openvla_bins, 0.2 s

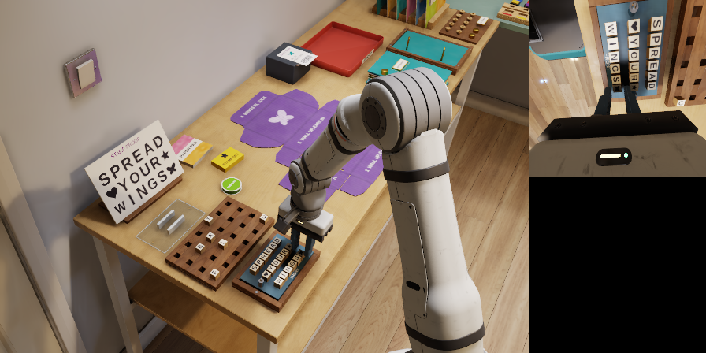R 84 159 1209, -3 73 68, -84 -39 39, 23. Base. Camera 993, 2 -73 -68

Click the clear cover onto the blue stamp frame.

115 119 126 128 128 129 73 128 128 128
